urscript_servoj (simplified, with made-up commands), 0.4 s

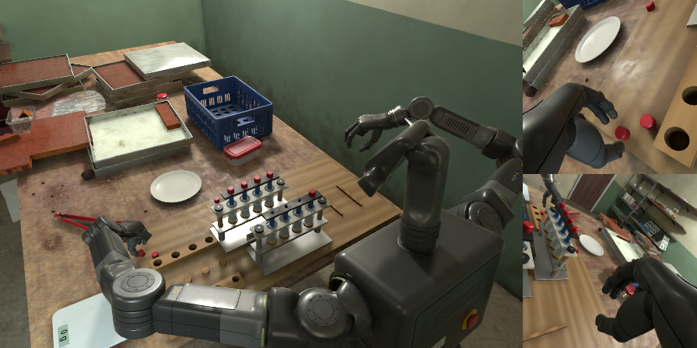R joints 133 82 -105 110 121 -50 -25, 496 -293 271, 23 25 -94, 63 70 34, 30, tips 15 24 124, 23 69 125, 7 69 125, -10 40 66, -21 39 60. L joints 104 54 -111 54 134 -46 -52, 657 429 49, 3 -2 -100, -82 56 -4, 32, tips 14 -23 124, 24 -70 125, 6 -71 125, -10 -40 66, -22 -39 60. Torso joints 151. Base. Camera -122 467 886, 66 -42 -62, -53 -85 1
right: servoj([2.3289, 1.4373, -1.8295, 1.9167, 2.1116, -0.8793, -0.4428])
right: rq_move(176)
right: set_thumb([0.015, 0.024, 0.124])
right: set_index([0.023, 0.069, 0.125])
right: set_middle([0.007, 0.069, 0.125])
right: set_ring([-0.010, 0.040, 0.066])
right: set_little([-0.021, 0.039, 0.060])
left: servoj([1.8154, 0.9402, -1.9380, 0.9456, 2.3345, -0.7979, -0.9113])
left: rq_move(169)
left: set_thumb([0.014, -0.023, 0.124])
left: set_index([0.024, -0.070, 0.125])
left: set_middle([0.006, -0.071, 0.125])
left: set_ring([-0.010, -0.040, 0.066])
left: set_little([-0.022, -0.039, 0.060])
set_torso([0.151])
set_base([0.000, 0.000, 0.0000])

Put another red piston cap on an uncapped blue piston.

right: servoj([2.3291, 1.4365, -1.8292, 1.9169, 2.1110, -0.8789, -0.4418])
right: set_little([-0.022, 0.039, 0.059])
left: servoj([1.7726, 0.9357, -1.9199, 0.9353, 2.3424, -0.7772, -0.9341])
left: rq_move(181)
left: set_thumb([0.015, -0.027, 0.124])
left: set_index([0.024, -0.068, 0.125])
left: set_middle([0.006, -0.068, 0.125])
left: set_little([-0.021, -0.039, 0.060])
set_base([0.000, 0.000, 0.0001])
